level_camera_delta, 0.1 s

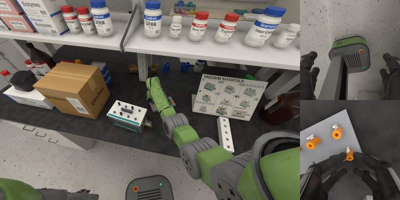R 25 738 589, 1 97 26, -100 0 4, 11, tips 19 -13 147, 18 14 147, -18 14 147, -18 -14 147. L -439 991 -72, 29 96 -3, 12 0 99, 126, tips 18 74 147, 18 -74 147, -18 -74 147, -18 74 147. Base. Head -8 51. Camera 1685, 0 78 62, 100 0 0

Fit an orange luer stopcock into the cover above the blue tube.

R500500500500500500496t499500500i500498500m500495500r500505500 L500500500r500500500 B500500500
